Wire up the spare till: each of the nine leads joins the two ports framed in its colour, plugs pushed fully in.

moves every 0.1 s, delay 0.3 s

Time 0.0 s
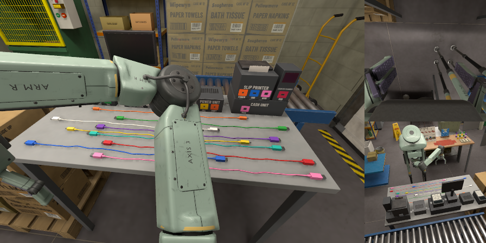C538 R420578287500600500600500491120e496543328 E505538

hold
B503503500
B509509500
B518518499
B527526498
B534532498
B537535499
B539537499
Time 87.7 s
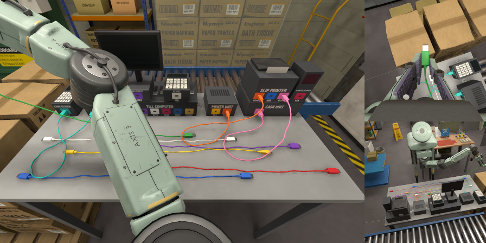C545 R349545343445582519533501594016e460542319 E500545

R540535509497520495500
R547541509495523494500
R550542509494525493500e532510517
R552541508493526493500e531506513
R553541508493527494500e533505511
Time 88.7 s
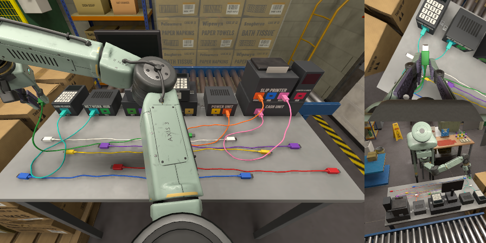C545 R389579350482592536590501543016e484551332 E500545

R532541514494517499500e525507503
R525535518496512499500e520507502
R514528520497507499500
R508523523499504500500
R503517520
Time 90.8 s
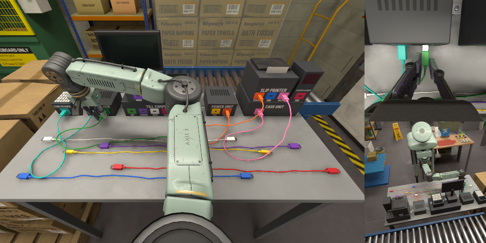C545 R414613373500597526600500500016e501566337 E500545

R500501515
R500501513504500501500
R500501512504500501500
R500500510503500501500
R500500505502501501500
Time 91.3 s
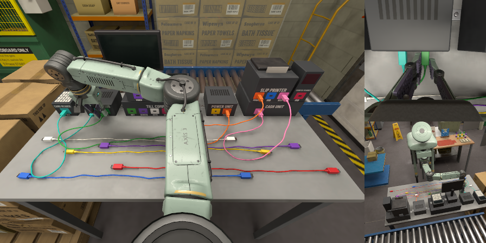C545 R413613376500597526600499501016e500565337 E500545

R500500500501501501500
R500500499
hold
R500500500500500500500
hold
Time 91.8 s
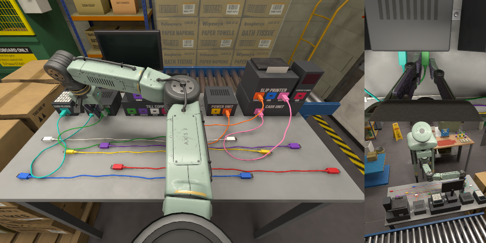C545 R413613375500597526600500500016e500565337 E500545

hold
R500500500500500500510
hold
hold
hold
R500498499
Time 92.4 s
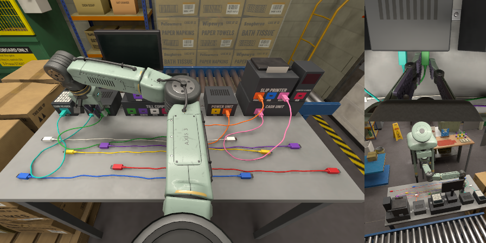C545 R413613375500596527600500500016e501565337 E500545

R500492495
R500485490
R501482482
R503484476500502500516e505488498
R510487478500507500500e508489498
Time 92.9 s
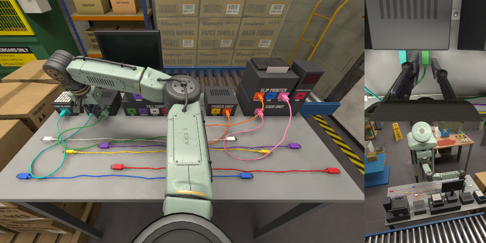C545 R413611374500596527600500500026e501564337 E500545

R520492483499512500500e514492498
R531496489499518500500e521494497
R539497493499524500500e525493496
R541497494499526500500e528483492
R543498493500527499500e529480490
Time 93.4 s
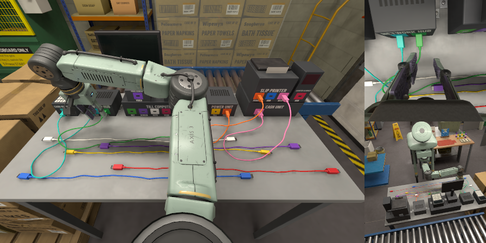C545 R418604364502596527600501491041e505560336 E500545

R543500493500527499500e528488491
R542502493499526500500e528496492
R542502493499526500500e529497491
R543501493499527500500e529496489
R543500493499527500500
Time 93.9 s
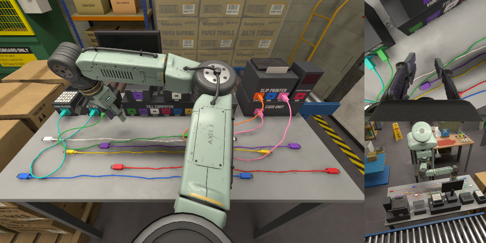C545 R440603360514596523584501446042e521553332 E500545

R542501493499526500500
R541501493499526499500
R541501493500526499500e527496484
R538501493500524500500e526495483
R535501494500521500500e524497484
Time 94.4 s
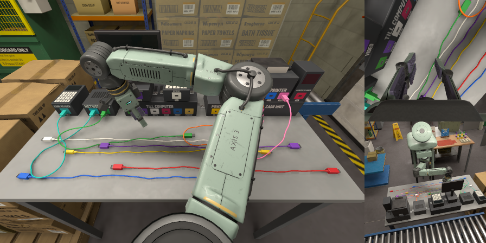C545 R464603356522597513548501412042e537552326 E500545

R525500496499516500500e516495487
R515500497499510500500e508491490
R506500499500504499500
R502500500500501499500
hold
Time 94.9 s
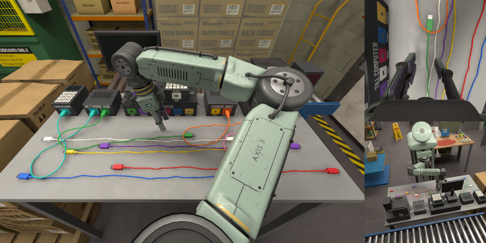C545 R483604353525597502508500400042e551550317 E500545

hold
R512500500
R525500499
R537500499
R543500499e529503474
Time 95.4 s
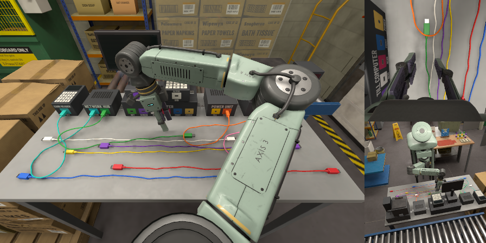C545 R484604352526597501504500400042e551548316 E500545

R536500500500501500500e523501477
R524500500
R511500500
hold
hold
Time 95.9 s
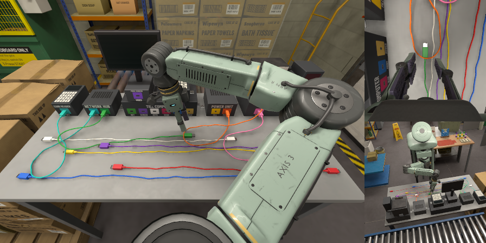C545 R501604352526597501504500400042e564550305 E500545

hold
R493505500500500504485
R486511500500500508500
R480516500500500512500
R477518500500500514500
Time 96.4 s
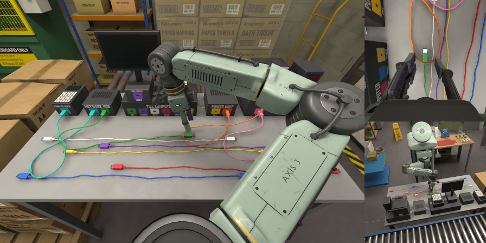C545 R505604352525597501503500400042e566550303 E500545

R482517500500500511500
R488516500500500507500
R494515500
R499514500
R504510500e505504496
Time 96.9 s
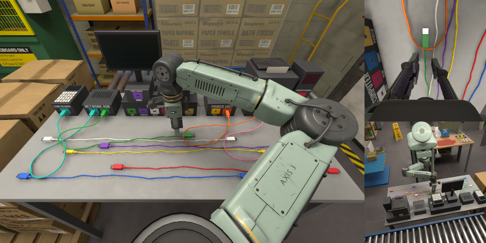C545 R495613352505600501503500400027e568560305 E500545

R509506500e506501493
R513503500e508502491
R516501500e509501489
R517500500
R517500500
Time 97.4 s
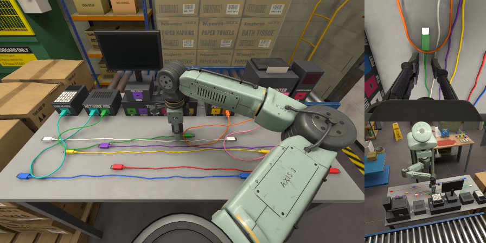C545 R497618352504600501503501400027e570564304 E500545

R516500500
R515500500
R508500501500500497500
R501500501500500493500
R493500500500500488500
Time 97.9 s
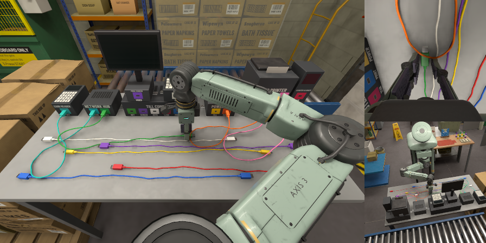C545 R506619352504600501503500400027e575565298 E500545

R490500499500500487500
R491501500500500489500
R494502500501500492500
R497501500501500496500
hold
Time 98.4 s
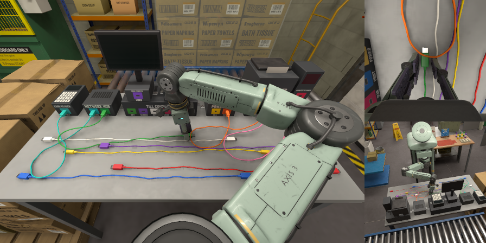C545 R504619352520598501503500400027e570560303 E500545

hold
R500500500500500500473
hold
hold
hold
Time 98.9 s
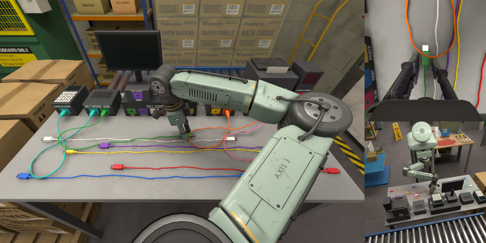C545 R503619352526597501503501400027e566558307 E500545

hold
hold
hold
hold
R491500500e493496506
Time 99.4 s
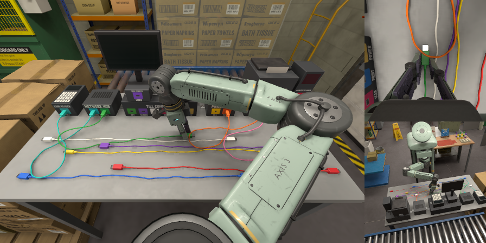C545 R503619352526597501503501400016e566558307 E500545

R481499500e487495512
R475498499e484497515
R475498499e483498515
R477493500
R482488500
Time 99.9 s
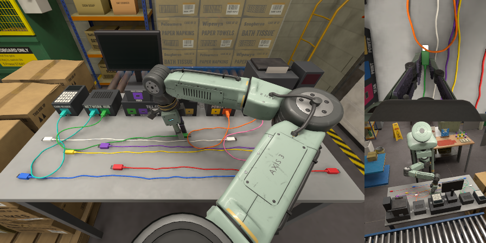C545 R498619352526597501503501400016e563557309 E500545

R486480499500497500500
R489476499499492500500
R484477499499484500500
R477480499500477500500
R473481498500473500500e484492508
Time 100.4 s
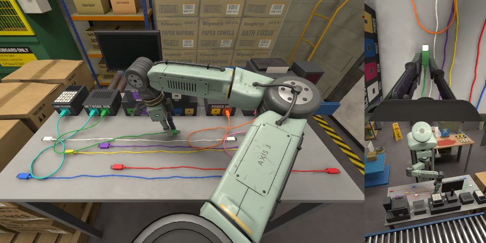C545 R488612352526597502506500400016e555554315 E500545

R472483498500472500500e485494508
R472486499500472500500e485496508
R473490501500473500500e486500509
R472494503500472501500e486502509
R472498503500473501500
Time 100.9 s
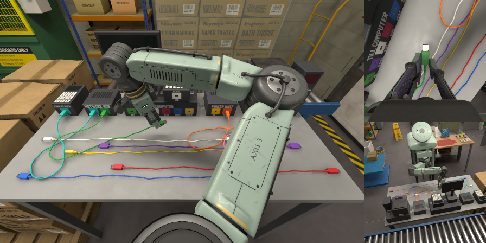C545 R474602351523597513550500413016e548550319 E500545

R472503504500472500500
R471506506501472500500
R472508507501472500500
R472509507500472501500
R474511510500475501500e489510508
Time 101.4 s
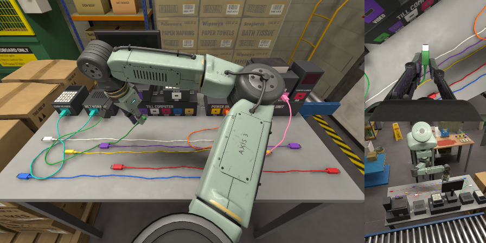C545 R461600352514597521584500445016e541551324 E500545

R477515515500477500500
R483517521500483500500
R491519524500491500500
R497516521
R500512516501499501500
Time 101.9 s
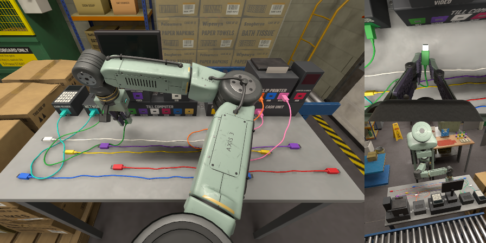C545 R445607359502597525600500495016e534558329 E500545

R500506508
hold
hold
R500500500
R500500501
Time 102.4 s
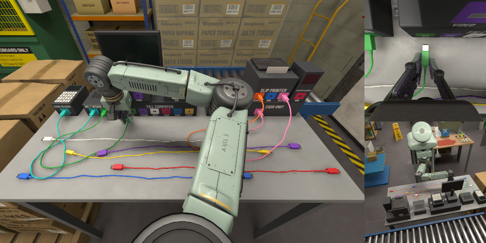C545 R444613367499597526600501501016e532564331 E500545

R500499505
R500499508
R500500509
R500500509e498497500
R499500508
R499499507
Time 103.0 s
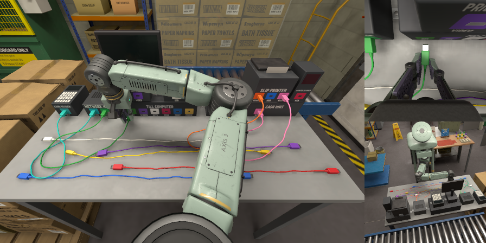C545 R444613369499597526600501500016e531564331 E500545

R500499507
R500500508501500500500
R500500512502500500500
R501500514503500500500
R501500515504500500500
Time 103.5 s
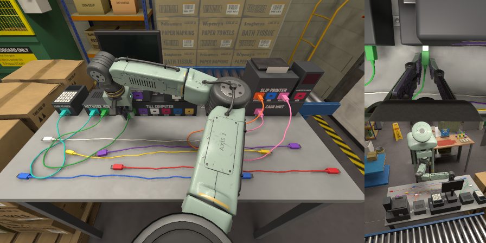C545 R443613373499597525600500501016e530563332 E500545

R500501515
R500500512
R500500509
R500500504503501501500
R501500500502501501500
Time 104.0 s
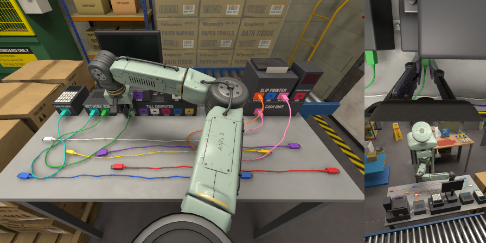C545 R443613376500597525600500501016e529564333 E500545

R501500499
hold
hold
R500499500499500500510
hold
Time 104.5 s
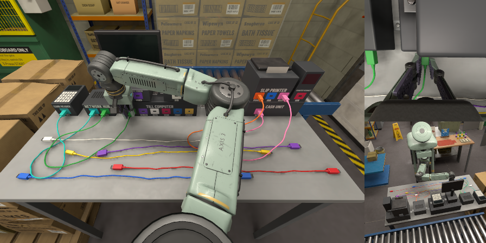C545 R444613375499596527600500501016e530564332 E500545

hold
R500500499
hold
hold
R500496498
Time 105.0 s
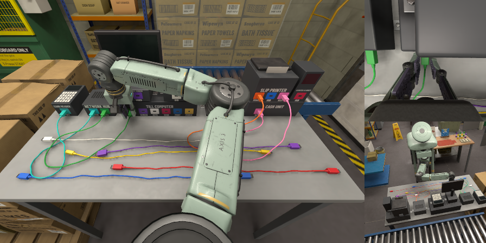C545 R444613375499597526600501501026e530564332 E500545

R500488493e500489498
R501481485
R502478475500501500500
R507476473500503499516
R517469481500506499500
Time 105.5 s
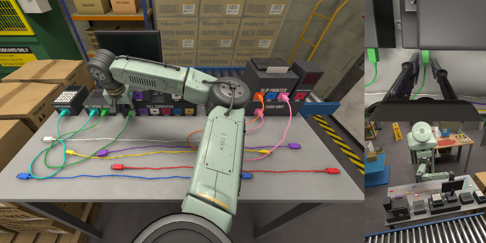C545 R444611373499597526600501501026e530563332 E500545

R528461487500509500500e518479486
R537455489499513500500e523476481
R545459489499516500500e527479478
R553470489499518500500e533485475
R560482487499520500500e539491471
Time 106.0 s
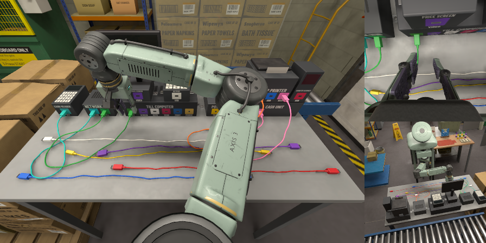C545 R451595362502596527600500492039e536554327 E500545

R564492486500522499500e541497468
R565498485500523499500e541496462
R564500485499522500500e539488453
R564500485499522500500e535490451
R564500485499522499500e531499455
